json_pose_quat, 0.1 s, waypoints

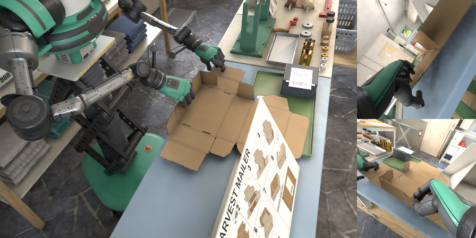R 455 -39 99, 2 37 -93, 99 11 7, 0, tips 18 39 123, 23 52 125, 5 50 124, -12 47 121, -28 50 109. L 501 210 34, 54 3 -84, -76 44 -47, 32, tips 15 -15 108, 16 -79 109, 6 -44 74, -10 -40 66, -21 -39 60. Base. Camera 778 -721 784, -32 61 -73, 92 39 -9
{"right": {"position": [0.455, -0.039, 0.099], "rotation": [0.118, -0.649, -0.737, -0.149], "gripper": 0.000, "thumb": [0.018, 0.039, 0.123], "index": [0.023, 0.052, 0.125], "middle": [0.005, 0.050, 0.124], "ring": [-0.012, 0.047, 0.121], "little": [-0.028, 0.050, 0.109]}, "left": {"position": [0.501, 0.210, 0.034], "rotation": [0.244, -0.511, 0.813, -0.136], "gripper": 0.032, "thumb": [0.015, -0.015, 0.108], "index": [0.016, -0.079, 0.109], "middle": [0.006, -0.044, 0.074], "ring": [-0.010, -0.040, 0.066], "little": [-0.021, -0.039, 0.060]}, "base": [0.000, 0.000, 0.000]}

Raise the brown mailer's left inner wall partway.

{"right": {"position": [0.455, -0.040, 0.100], "rotation": [0.119, -0.648, -0.737, -0.149], "thumb": [0.020, 0.069, 0.107], "index": [0.019, 0.033, 0.116], "middle": [0.004, 0.044, 0.121], "ring": [-0.012, 0.044, 0.119]}, "left": {"position": [0.512, 0.209, 0.036], "rotation": [0.245, -0.510, 0.814, -0.136], "gripper": 0.031, "index": [0.015, -0.080, 0.108], "middle": [0.006, -0.043, 0.074], "little": [-0.022, -0.039, 0.060]}, "base": [0.001, 0.000, 0.000]}
